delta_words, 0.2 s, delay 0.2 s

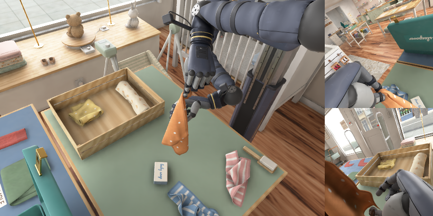R 74 630 546, -62 47 -63, -74 -7 67, 14, tips 16 27 124, 16 67 125, 6 44 73, -10 40 65, -21 39 58. L 85 440 486, -17 97 -18, -6 17 98, 0, tips 12 -41 125, 17 -52 126, 6 -45 63, -10 -43 56, -22 -42 51. Base. Camera 1604, 2 72 69, 100 -3 0

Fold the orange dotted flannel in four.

R left 13 down 10 near 14 tipaway 0 open 7t499495501i499504501m500500501r500500502l500500501 L right 0t505479492i503521491m500501501r500500500l501500500 B500500500
